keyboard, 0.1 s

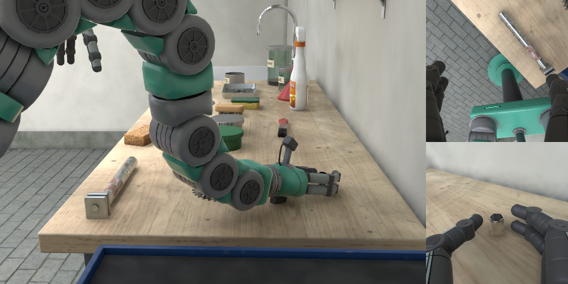R 212 357 928, 77 19 61, 62 2 -78, 36, tips 0 -27 146, 12 26 147, -12 26 146. L -275 126 1010, 0 100 0, 63 0 -78, 126, tips 0 75 145, 12 -74 147, -12 -74 147. Camera 379, -1 29 96, 100 2 0

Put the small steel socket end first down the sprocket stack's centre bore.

R> d1 k2 j3 x1 thumb 0 1 0 index 0 -2 -1 middle 0 -1 0
